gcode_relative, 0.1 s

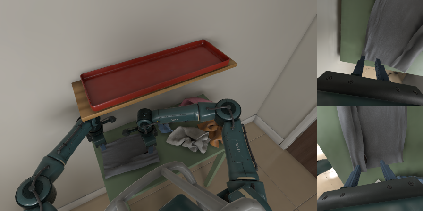R 472 -96 64, 0 0 -100, 100 -5 0, 56. L 581 96 47, 0 0 -100, -100 0 0, 30. Base. Camera 53 44 836, 60 -29 -75, -44 -90 -1

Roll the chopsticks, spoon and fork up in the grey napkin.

T1 G91 G1 X14.5 Y-2.7 Z-1.1 A0.0 B0.0 C1.0 S52.8
